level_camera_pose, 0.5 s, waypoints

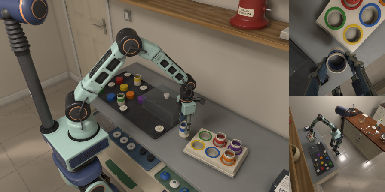R 169 937 996, 0 100 0, 29 0 -96, 53. Base. Camera 1865, -3 59 81, 100 5 0
R542734499500600500529500404053 B500500500

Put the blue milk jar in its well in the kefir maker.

R572735475500600500500500400043
